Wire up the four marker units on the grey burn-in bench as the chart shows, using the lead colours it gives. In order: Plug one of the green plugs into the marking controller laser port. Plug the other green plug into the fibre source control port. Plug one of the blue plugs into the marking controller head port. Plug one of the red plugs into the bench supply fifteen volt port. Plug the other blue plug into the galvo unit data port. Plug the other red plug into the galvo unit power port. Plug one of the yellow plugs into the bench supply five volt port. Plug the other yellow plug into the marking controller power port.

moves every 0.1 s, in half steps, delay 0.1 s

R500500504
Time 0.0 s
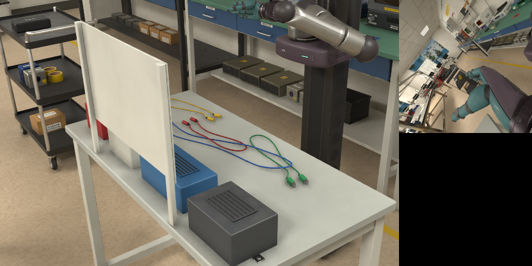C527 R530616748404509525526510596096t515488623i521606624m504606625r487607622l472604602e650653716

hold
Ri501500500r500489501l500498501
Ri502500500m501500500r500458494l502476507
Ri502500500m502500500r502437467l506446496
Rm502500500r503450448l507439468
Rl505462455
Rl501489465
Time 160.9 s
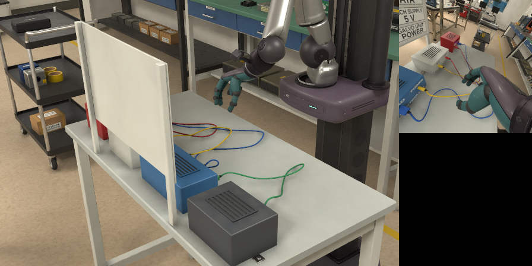C527 R515662622470594483446497584045t515516625i524577626m506577625r490541566l479539560e573551663

done
